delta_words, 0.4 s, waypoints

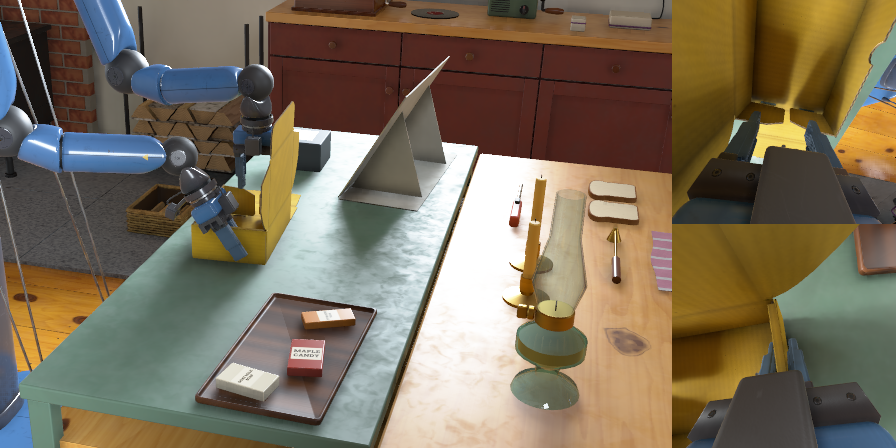R -169 793 1681, 53 84 -11, -17 -2 -99, 14. L -148 732 1897, 2 100 0, -99 2 17, 65. Base. Camera 819, 1 40 92, 100 -3 0

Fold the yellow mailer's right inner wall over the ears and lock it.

R right 2 down 9 near 2 tipaway 0 close 3 L right 4 up 9 away 56 tipaway 1 ccw 24 close 5 B500500500
